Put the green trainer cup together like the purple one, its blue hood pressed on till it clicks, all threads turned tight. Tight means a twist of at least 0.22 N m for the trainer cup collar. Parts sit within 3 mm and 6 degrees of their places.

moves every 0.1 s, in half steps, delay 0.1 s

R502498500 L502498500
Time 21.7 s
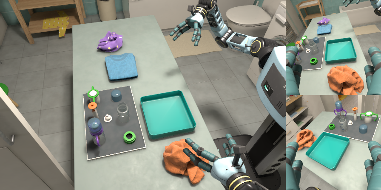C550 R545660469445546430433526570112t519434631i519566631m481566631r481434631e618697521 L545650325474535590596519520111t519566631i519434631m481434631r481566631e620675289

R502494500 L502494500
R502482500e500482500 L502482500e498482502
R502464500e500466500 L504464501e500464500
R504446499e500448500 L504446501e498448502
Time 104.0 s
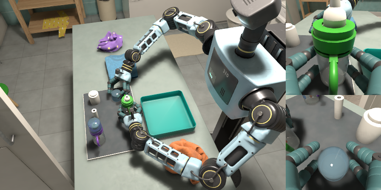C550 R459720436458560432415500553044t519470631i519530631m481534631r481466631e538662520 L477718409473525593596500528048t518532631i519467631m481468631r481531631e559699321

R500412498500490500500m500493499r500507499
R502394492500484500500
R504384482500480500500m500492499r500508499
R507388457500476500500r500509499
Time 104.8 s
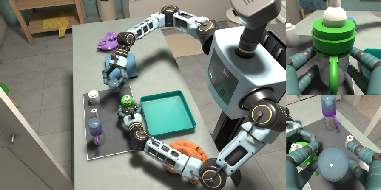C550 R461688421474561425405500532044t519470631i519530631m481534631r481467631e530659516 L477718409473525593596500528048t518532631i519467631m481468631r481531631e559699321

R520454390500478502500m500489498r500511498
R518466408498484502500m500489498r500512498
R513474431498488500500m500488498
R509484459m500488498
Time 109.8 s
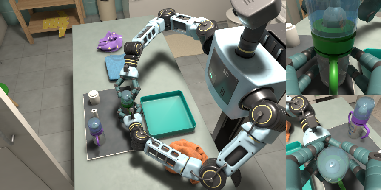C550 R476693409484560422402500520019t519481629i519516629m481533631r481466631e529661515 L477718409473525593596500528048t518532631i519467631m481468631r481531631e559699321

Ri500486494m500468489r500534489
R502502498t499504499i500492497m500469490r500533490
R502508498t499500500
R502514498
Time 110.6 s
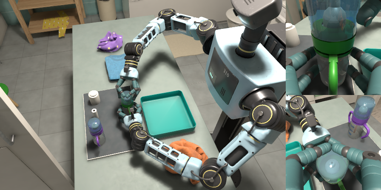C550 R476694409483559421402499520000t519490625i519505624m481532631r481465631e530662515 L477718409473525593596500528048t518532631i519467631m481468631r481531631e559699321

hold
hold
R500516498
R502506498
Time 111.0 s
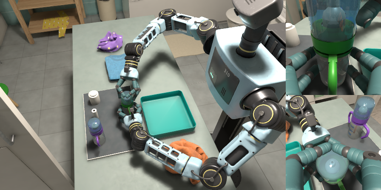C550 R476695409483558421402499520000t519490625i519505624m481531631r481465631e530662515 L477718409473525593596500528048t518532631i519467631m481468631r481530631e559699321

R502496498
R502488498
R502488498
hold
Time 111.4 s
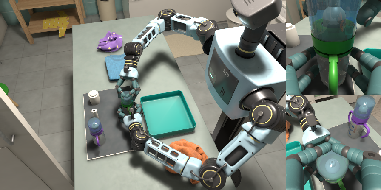C550 R476694409484560421402500520000t519490626i519505624m481532631r481465631e529662515 L477718409473525593596500528048t518532631i519467631m481468631r481531631e559699321

hold
hold
hold
R502498500
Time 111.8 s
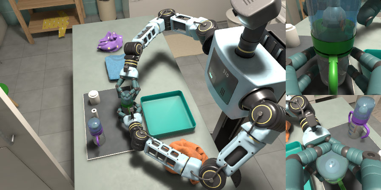C550 R476694409484560421402499520000t519490626i519505624m481532631r481465631e529661515 L477717409473525593596500528048t518532631i519467631m481468631r481531631e559699321

R502502500
hold
hold
R504500501
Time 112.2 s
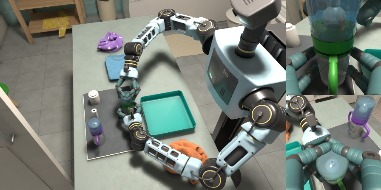C550 R476694409483559421402499520000t519490626i519505624m481531631r481465631e530662515 L477718409473525593596500528048t518532631i519467631m481468631r481531631e559699321

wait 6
Rt500498501i500500499m500473492r500530492 Lt500491499i500515497m500515497r500485497
Rt500486504i500514505m500487498r500516498 Lt500499500i500499500m500501500r500499500
Rt500473505i500531507m500504500r500499500 Lt500502500i500498500m500498500r500502500
Rt500469505i500536507m500510500r500493500 Lt500504500i500496500m500496500r500504500
R502500500t500479501i500537503m500510499r500491499 Lt500508500i500494500m500493500r500509500
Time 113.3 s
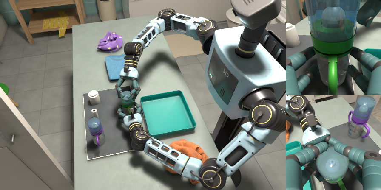C550 R476694409484559421402499520032t519471631i519519629m481535631r481465631e530662515 L477718409473525593596500528053t519534631i519464631m481466631r481533631e559699321

Rt500491500i500519500 L502498498t500507500i500494500m500493500r500509500
Ri500506500m500503500r500497500 Lt500504500i500497500m500495500r500506500
Ri500499500 Lm500498500r500502500
R505492505 L506496491
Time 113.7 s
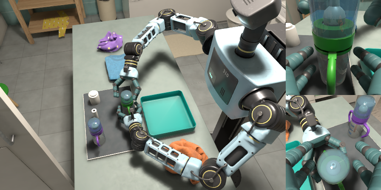C550 R476694409484560421402500520071t519457631i519544631m481543631r481457631e530662515 L477718409473525593596500528065t519541631i519459631m481460631r481541631e559699321

R507480514m500499500 L509492475
R509466524 L515488460
R509456533 L520482447
R511450543 L521474439498500500500
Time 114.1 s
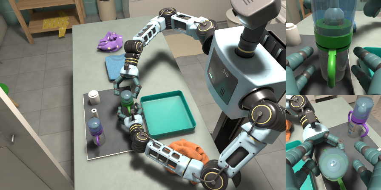C550 R477691412483560422402499520069t519457631i519543631m481542631r481457631e532659517 L479717405473525593596500528065t519541631i519459631m481459631r481541631e562699317

R513442552 L521464431492500498500
R516438561 L524454427486500497500
R517436565 L524446425483500494500
R516442561 L523448431483500494500
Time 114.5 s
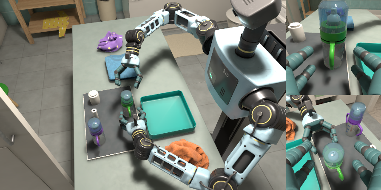C550 R478682420483560422402499520069t519457631i519543631m481542631r481457631e537655521 L482712395473529592596500528065t519541631i519459631m481459631r481541631e565695309

R512452550 L520456445487502495500
R507468532 L512470462
R504482517 L506484481496502499500
hold
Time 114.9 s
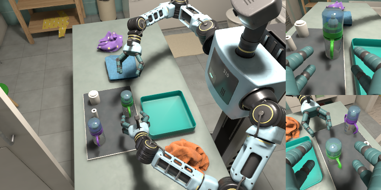C550 R480674430483560422402499520069t519457631i519543631m481542631r481457631e545650525 L485704384474537589596500528065t519541631i519459631m481459631r481541631e567688300

hold
L504500499500500500500
hold
hold
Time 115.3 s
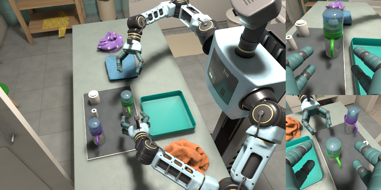C550 R480673430484560422402500520069t519457631i519543631m481542631r481457631e545650525 L485704384474538589596500528065t519541631i519459631m481459631r481541631e568688300

hold
hold
hold
L502498500
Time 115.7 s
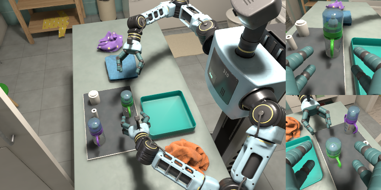C550 R480673430484560422402500520069t519457631i519543631m481542631r481457631e545650525 L485704384474538589596500528065t519541631i519459631m481459631r481541631e568688299

hold
hold
hold
hold
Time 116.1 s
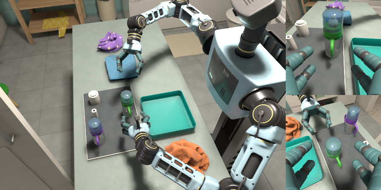C550 R480673430484560422402500520069t519457631i519543631m481542631r481457631e545650525 L485704384474538589596500528065t519541631i519459631m481459631r481541631e568688300

done
